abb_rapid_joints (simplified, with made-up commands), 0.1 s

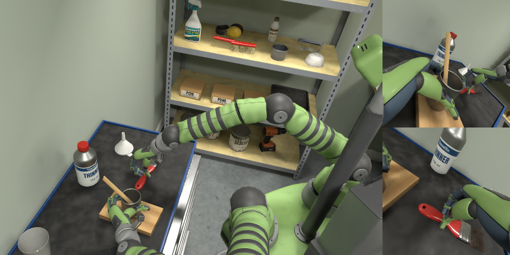R joints -64 70 -6 68 -25 28 32, 441 444 15, -3 -3 -100, 68 73 -4, 18, tips 13 25 146, 22 58 143, 6 57 143. L joints -25 -54 -90 132 27 28 -54, 291 540 66, 60 -65 -47, -76 -64 -8, 77, tips 14 9 143, 23 -82 144, 6 -85 144. Torso joints 441. Camera -391 747 1025, 66 -39 -65, -44 -89 9
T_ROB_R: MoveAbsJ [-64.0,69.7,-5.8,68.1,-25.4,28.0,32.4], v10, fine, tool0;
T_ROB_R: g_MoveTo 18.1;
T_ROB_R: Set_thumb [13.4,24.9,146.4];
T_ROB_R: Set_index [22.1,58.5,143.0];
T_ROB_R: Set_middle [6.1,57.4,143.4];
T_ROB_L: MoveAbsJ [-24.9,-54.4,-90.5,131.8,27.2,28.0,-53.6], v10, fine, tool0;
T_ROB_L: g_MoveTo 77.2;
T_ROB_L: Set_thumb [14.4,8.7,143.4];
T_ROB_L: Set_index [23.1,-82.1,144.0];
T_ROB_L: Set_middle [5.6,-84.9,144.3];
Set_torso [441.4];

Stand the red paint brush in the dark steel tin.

T_ROB_R: MoveAbsJ [-65.2,68.3,-5.2,66.8,-24.6,30.8,32.6], v80, fine, tool0;
T_ROB_R: g_MoveTo 3.3;
T_ROB_R: Set_thumb [17.9,62.0,141.8];
T_ROB_R: Set_index [19.6,38.4,134.1];
T_ROB_R: Set_middle [5.7,46.4,138.0];
T_ROB_L: MoveAbsJ [-24.9,-54.3,-90.4,131.8,27.3,28.0,-53.6], v10, fine, tool0;
T_ROB_L: g_MoveTo 61.9;
T_ROB_L: Set_thumb [14.8,3.5,144.7];
T_ROB_L: Set_index [22.5,-76.0,142.9];
T_ROB_L: Set_middle [5.4,-82.4,144.0];
